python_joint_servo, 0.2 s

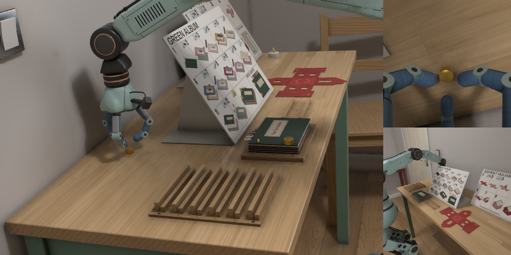R joints -8 58 50 -2 63 -31, 647 96 26, 1 0 -100, 77 64 0, 32, tips 0 -24 133, 21 12 132, -21 12 132. Torso joints 243. Base. Camera 34 1152 503, 36 -86 -35, -93 -34 -11
arm.servo_j([-0.144, 1.009, 0.865, -0.030, 1.103, -0.538])
arm.gripper.move(0.032)
arm.move_thumb(0.000, -0.024, 0.133)
arm.move_index(0.021, 0.012, 0.132)
arm.move_middle(-0.021, 0.012, 0.132)
torso.move(0.243)
base.move(0.000, 0.000, 0.000)

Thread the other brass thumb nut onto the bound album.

arm.servo_j([-0.144, 1.016, 0.887, -0.031, 1.074, -0.535])
arm.move_thumb(0.000, -0.024, 0.132)
arm.move_middle(-0.020, 0.012, 0.132)
